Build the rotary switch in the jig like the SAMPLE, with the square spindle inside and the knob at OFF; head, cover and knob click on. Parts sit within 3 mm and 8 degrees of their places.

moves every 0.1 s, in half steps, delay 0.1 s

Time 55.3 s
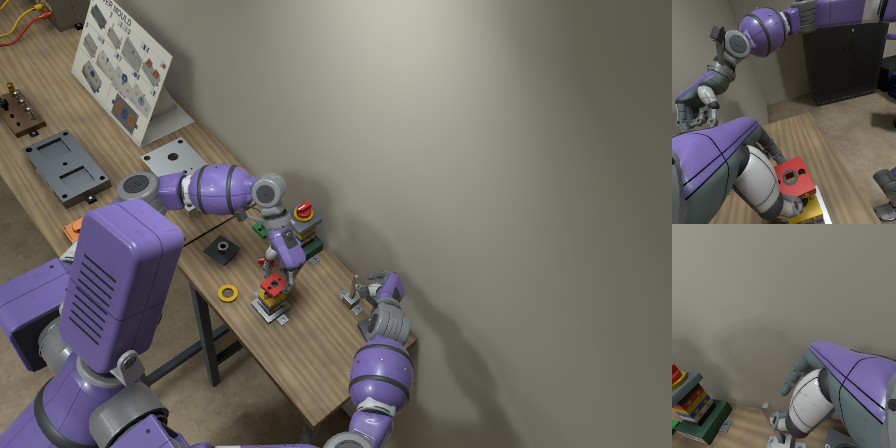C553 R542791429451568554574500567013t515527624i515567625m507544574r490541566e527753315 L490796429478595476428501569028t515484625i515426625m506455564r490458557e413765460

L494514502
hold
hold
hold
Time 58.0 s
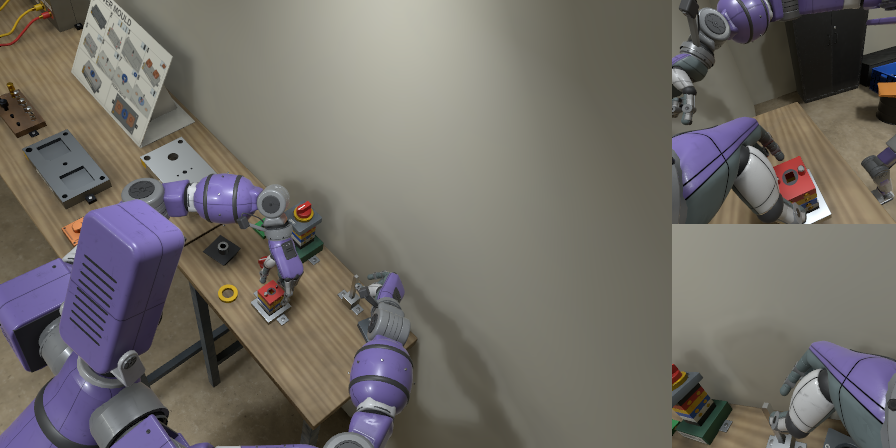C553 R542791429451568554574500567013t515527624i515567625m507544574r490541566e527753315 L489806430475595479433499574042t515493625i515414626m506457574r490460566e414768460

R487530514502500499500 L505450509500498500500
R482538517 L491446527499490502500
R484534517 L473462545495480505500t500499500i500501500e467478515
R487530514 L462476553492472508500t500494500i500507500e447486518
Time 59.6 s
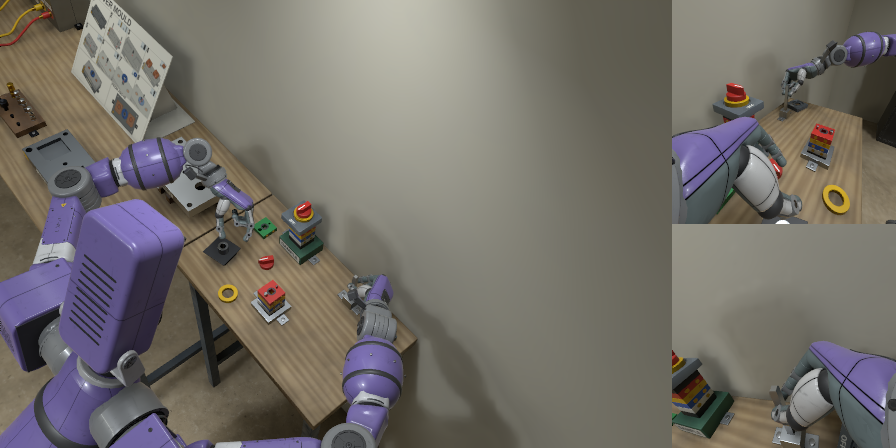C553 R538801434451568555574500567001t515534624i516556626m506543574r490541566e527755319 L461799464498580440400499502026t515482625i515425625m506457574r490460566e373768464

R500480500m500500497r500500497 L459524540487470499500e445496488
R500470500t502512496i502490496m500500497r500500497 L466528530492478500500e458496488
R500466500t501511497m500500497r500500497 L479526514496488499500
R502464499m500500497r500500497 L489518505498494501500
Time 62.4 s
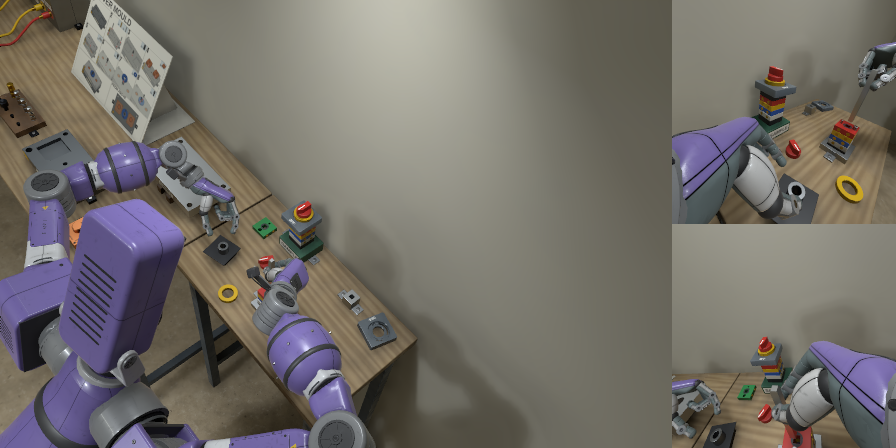C553 R488779428453569555578504562000t515536624i517556625m507545563r490543556e523735318 L453806472512575434402499481026t515482625i515425625m506457574r490460566e361769461

R501506502
R502506499499498498500
R502508499
R500508500
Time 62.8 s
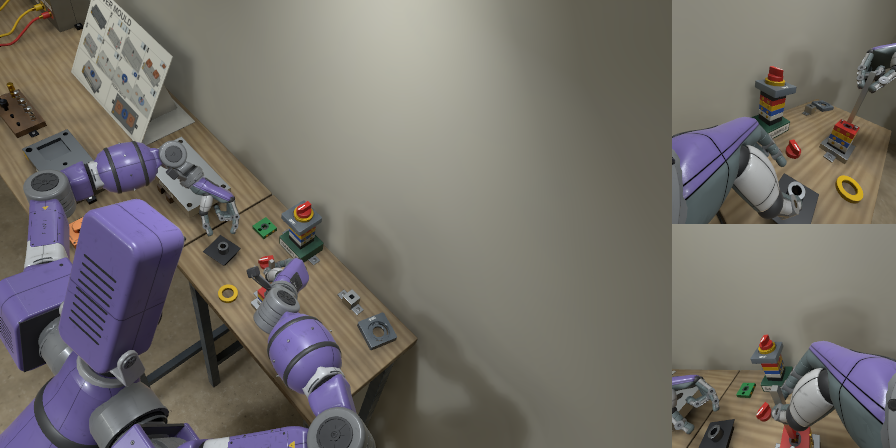C553 R488780428453570553577504563000t515536624i517556625m507545563r490543556e522734319 L453806472512575434402499481026t515482625i515425625m506457574r490460566e360769461

R500508500
R500506500
hold
hold
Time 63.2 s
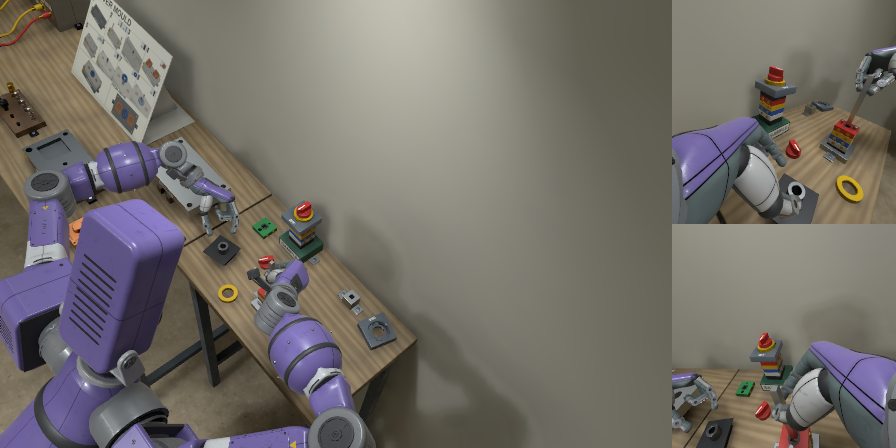C553 R488782428453570553577504563000t515536624i517556625m507545563r490543556e522735319 L453806472512575434402499481026t515482625i515425625m506457574r490460566e360769461

hold
R498500499
Rt502511496i501490497m500500499r500501500
R499504498
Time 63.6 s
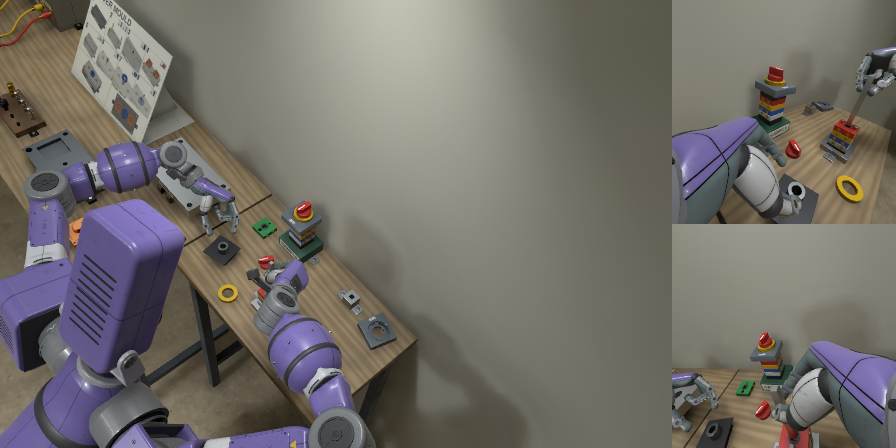C553 R488782428453570553577504564000t515536624i517556625m507545563r490543556e522735319 L453806472512575434402499481026t515482625i515425625m506457574r490460566e360769461

R500506500
R500508500
R500508500
R500508500
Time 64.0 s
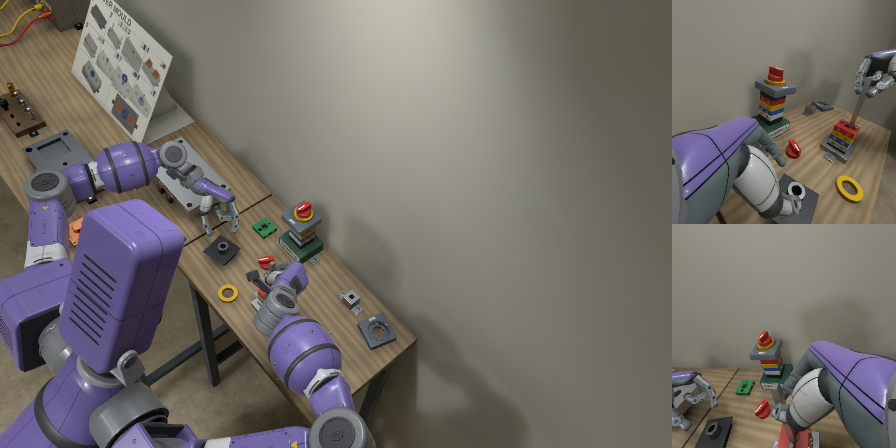C553 R488783428453570553577504564000t516536624i516556626m507545562r490544556e523736320 L453806472512575434402499481026t515482625i515425625m506457574r490460566e361769461

R500510500
hold
hold
Rt499509497i502489496
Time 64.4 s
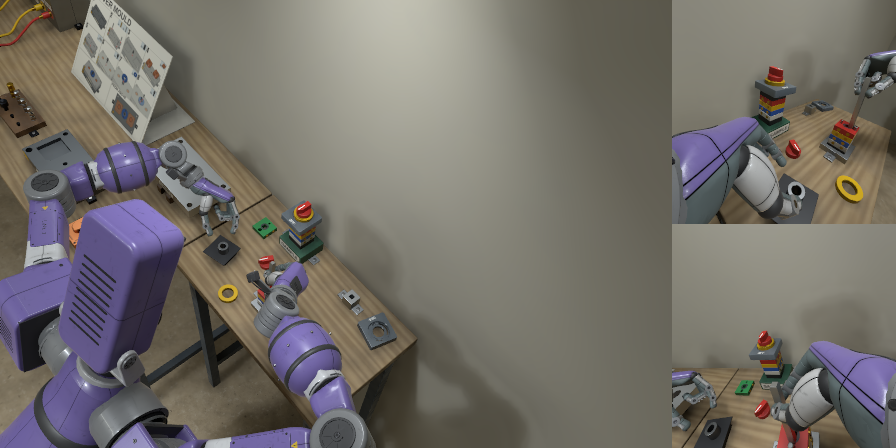C553 R488784428453570554577503564000t517537623i516556626m507545562r490544556e523737319 L453806472512575434402499481026t515482625i515425625m506457574r490460566e361769461

hold
hold
R498500501
R498492501
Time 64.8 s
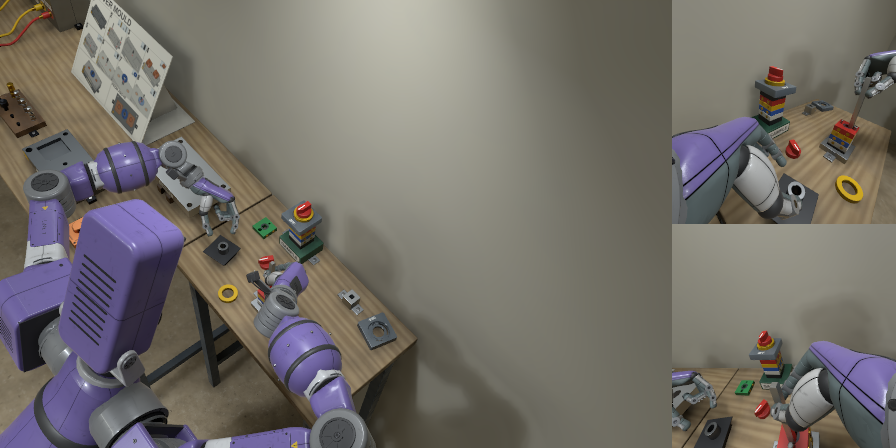C553 R488784428453570554577503564000t517536624i516556625m507545562r490544556e523737319 L453806472512575434402499481026t515482625i515425625m506457574r490460566e361769461

R500486500
R500484500
L500500500
R500498500
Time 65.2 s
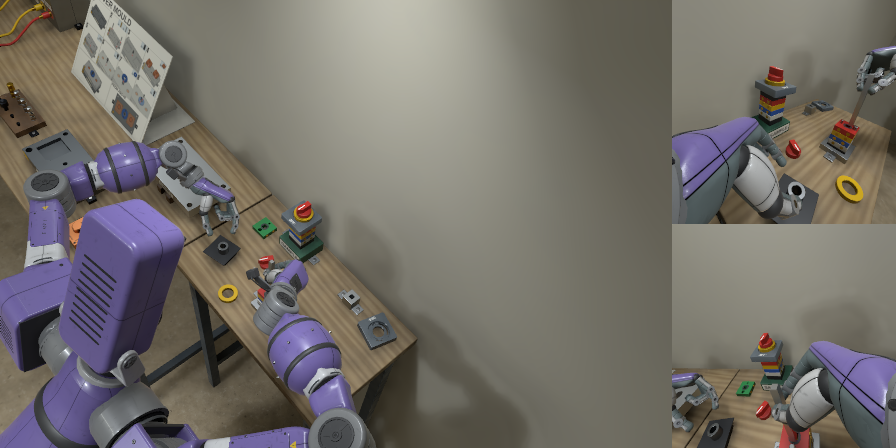C553 R488781428453570553577504563000t516536624i516556625m507545562r490544556e522735319 L453806472512575434402499481026t515482625i515425625m506457574r490460566e360769461

R500504500
hold
R500502500
hold
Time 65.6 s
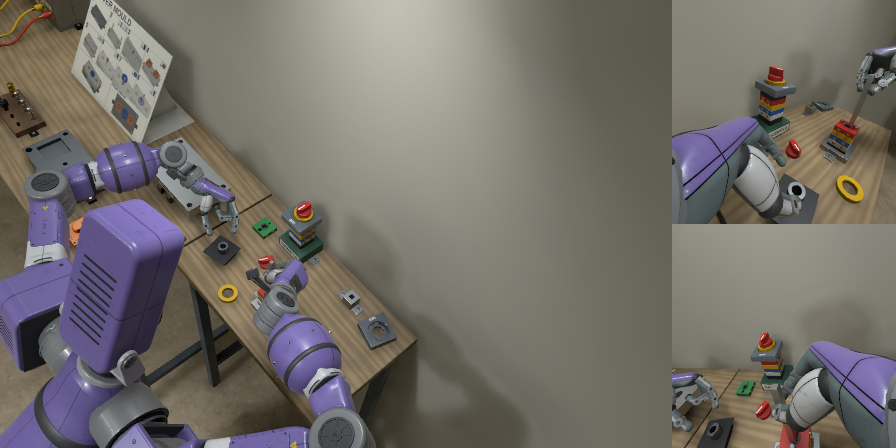C553 R488782428453570553577504563000t516536624i516556625m507545562r490544556e523735319 L453806472512575434402499481026t515482625i515425625m506457574r490460566e361769461

hold
R502500501
R505500503
R505502503
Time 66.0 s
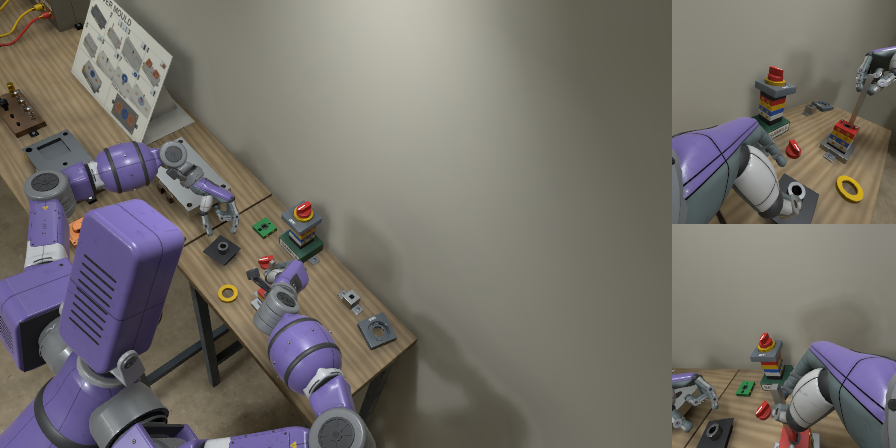C553 R488782428453570553577504563000t516536624i516556625m507545562r490544556e523735319 L453806472512575434402499481026t515482625i515425625m506457574r490460566e361769461

R503502503
R502504501
R501506502
R500508500
